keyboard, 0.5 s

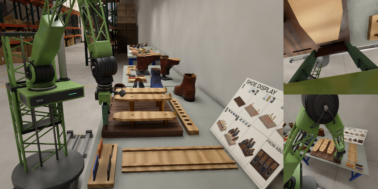R -160 390 914, -1 100 9, 7 9 -99, 89. Base. Camera 467, 0 29 96, 100 -1 0

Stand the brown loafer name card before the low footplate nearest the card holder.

> d1 f8 x4
